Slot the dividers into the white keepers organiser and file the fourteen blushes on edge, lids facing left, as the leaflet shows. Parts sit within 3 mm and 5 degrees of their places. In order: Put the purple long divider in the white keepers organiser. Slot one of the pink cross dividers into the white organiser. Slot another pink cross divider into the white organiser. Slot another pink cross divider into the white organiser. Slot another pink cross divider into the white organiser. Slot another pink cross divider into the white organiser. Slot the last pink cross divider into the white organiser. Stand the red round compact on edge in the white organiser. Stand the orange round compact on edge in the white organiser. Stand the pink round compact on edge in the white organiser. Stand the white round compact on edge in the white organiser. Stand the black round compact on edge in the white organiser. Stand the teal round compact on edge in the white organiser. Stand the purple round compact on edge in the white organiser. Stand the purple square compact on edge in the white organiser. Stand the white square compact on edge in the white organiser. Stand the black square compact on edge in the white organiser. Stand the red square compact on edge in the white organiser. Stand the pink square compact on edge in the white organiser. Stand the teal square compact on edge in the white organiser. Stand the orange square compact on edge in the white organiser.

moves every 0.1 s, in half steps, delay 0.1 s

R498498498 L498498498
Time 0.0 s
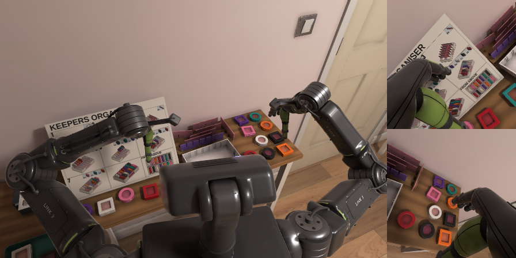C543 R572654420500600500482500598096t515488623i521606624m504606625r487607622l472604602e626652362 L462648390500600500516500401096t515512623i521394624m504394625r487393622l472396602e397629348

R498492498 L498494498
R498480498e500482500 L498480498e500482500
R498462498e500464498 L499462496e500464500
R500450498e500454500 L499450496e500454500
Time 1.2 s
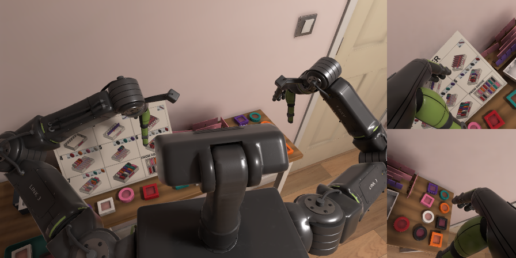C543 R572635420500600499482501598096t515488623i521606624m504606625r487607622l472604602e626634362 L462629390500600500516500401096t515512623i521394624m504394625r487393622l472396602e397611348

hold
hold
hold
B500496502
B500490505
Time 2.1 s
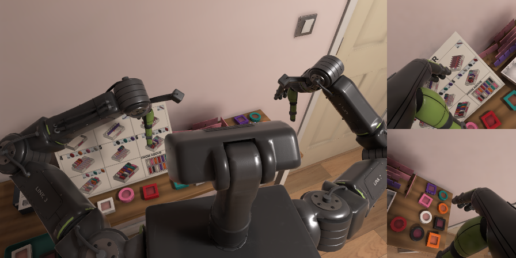C543 R575635423500600499480501598096t515488623i521606624m504606625r487607622l472604602e631634366 L466630390500600500518500402096t515512623i521394624m504394625r487393622l472396602e402611347

B501457520
B501452522
B501447525
B501443527
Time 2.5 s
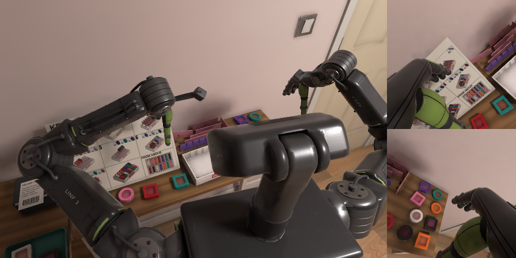C543 R586635430500600499474501597096t515488623i521606624m504606625r487607622l472604602e645634377 L478630391500600500524500403096t515512623i521394624m504394625r487393622l472396602e417611344

B502440528
B502438529
B502437530
B502435531
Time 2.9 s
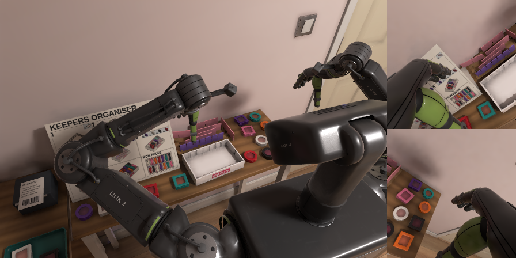C543 R600635442500600499466500594096t515488623i521606624m504606625r487607622l472604602e663634393 L496630394500600500532500405096t515512623i521394624m504394625r487393622l472396602e439611341

B502435531
B501437530
B501438529
B501441528
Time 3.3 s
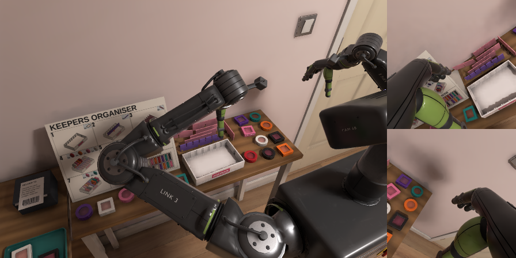C543 R614636456500600499457501590096t515488623i521606624m504606625r487607622l472604602e680634413 L515630398500600500541500409096t515512623i521394624m504394625r487393622l472396602e462611340

B501445526
B501448524
B501453522
B501458520
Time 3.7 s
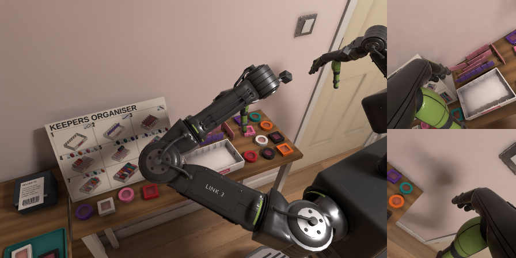C543 R625636468500600499450501587096t515488623i521606624m504606625r487607622l472604602e694634431 L531630403500600500548500412096t515512623i521394624m504394625r487393622l472396602e483611341

B501465517
B501471514
B500478510
B500485507
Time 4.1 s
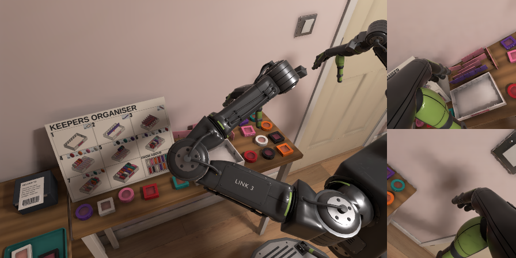C543 R631636477500600499446501584096t515488623i521606624m504606625r487607622l472604602e702634444 L541630408500600500553500415096t515512623i521394624m504394625r487393622l472396602e496611342

B500492504
hold
hold
hold
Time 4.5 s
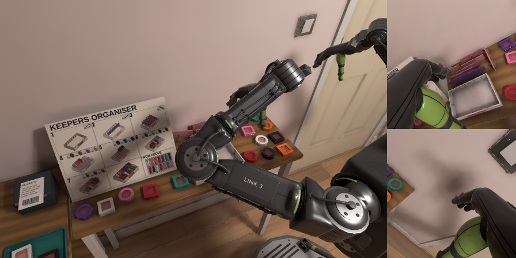C543 R633635480500600499444501583096t515488623i521606624m504606625r487607622l472604602e704634448 L543630408500600500554500416096t515512623i521394624m504394625r487393622l472396602e500611343

hold
hold
hold
Li501500500r500508501l500501501
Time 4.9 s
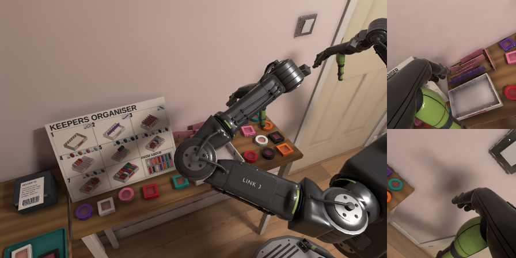C543 R632635480500600499445501583096t515488623i521606624m504606625r487607622l472604602e705634448 L543630408500600500554500416096t515512623i521394624m504394625r487393622l472396602e500611344

Li502500500m501500500r500538496l502520507
Lm502500500r502563471l505552498
Li502500500r502553450l507562471
Lr502526452l505541452
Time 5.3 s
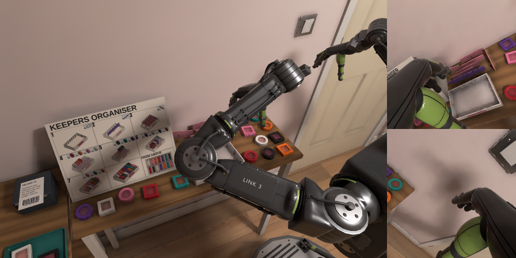C543 R632635480500600499445501583096t515488623i521606624m504606625r487607622l472604602e705634448 L543630408500600500554500416096t515512623i523395624m505394625r487434615l474421609e500611343

Lr501504473l502513464
Ll500500483
hold
Lr500500499l500499497
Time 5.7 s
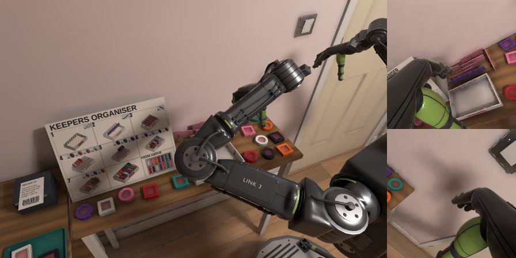C543 R632635480500600499445501583096t515488623i521606624m504606625r487607622l472604602e705634448 L543630408500600500554500416096t515512623i524395624m506394625r490460567l478462563e500611343

L496500501500504498500
L491504509501508496500e496524501
L484508516501512496500e496534503
L477514523499518494500e494546501
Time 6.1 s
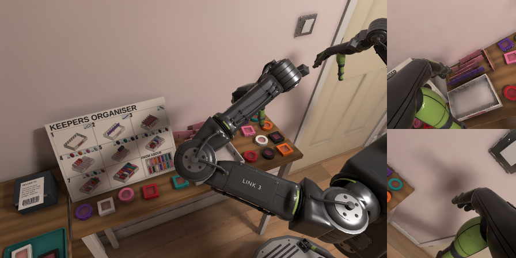C543 R632635480500600499445501583096t515488623i521606624m504606625r487607622l472604602e705634448 L542630409501600500552499414096t515512623i524395624m506394625r490460566l478461560e499613343

L466518528501522494500e494558499
L456524530503522494500e493570495
L444534529503522496500e495574489
L432544525504520499500e498578484
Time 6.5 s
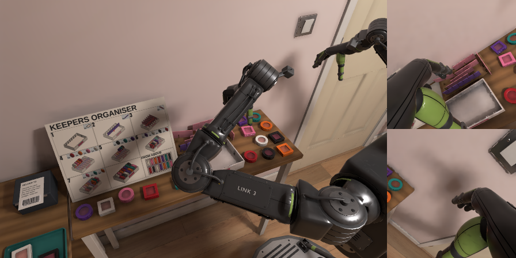C543 R632635480500600499445501583096t515488623i521606624m504606625r487607622l472604602e705634448 L535634416505600500538498408096t515512623i524395624m506394625r490460566l478461560e498625343

L423550520504518501500e499578476
L418556513504516503500e503574474
L419562505503514504500e506568471
L422562498501512506500e508560473
